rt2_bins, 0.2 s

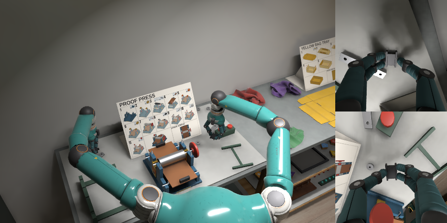R 579 -68 103, 0 0 -100, -50 -87 0, 19, tips 0 -18 145, 12 18 146, -12 18 146. L 542 554 29, 0 0 -100, 99 -12 0, 26, tips 0 22 145, 12 -21 147, -12 -21 147. Base. Camera -571 142 1177, 78 2 -63, 2 -100 0

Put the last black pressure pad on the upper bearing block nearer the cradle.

0 128 128 128 128 128 128 247 128 128 128 128 128 128 128 128 128 128 128 126 128 128 128 241 128 129 127 128 127 127 128 127 127 128 128 128
